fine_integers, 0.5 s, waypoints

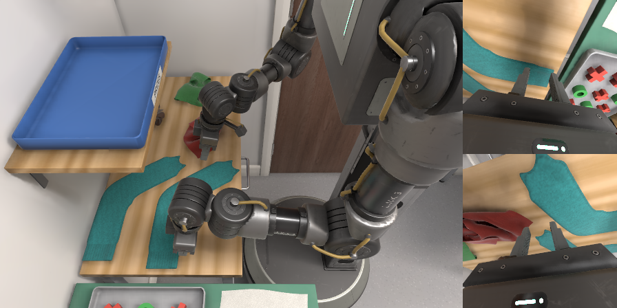R 405 -60 834, 24 0 -97, 0 100 0, 40. L 434 230 834, 21 0 -98, 0 100 0, 40. Base. Camera 293 516 1557, 3 -61 -79, -100 -2 -2
40464,-5997,83394,2,28970,-27,4000,43354,22984,83390,-23,29331,-34,4000,0,0,0

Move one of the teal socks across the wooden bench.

40474,-5993,81248,-1,28964,-20,4000,43364,23008,81201,-25,29329,-33,4000,15,0,0
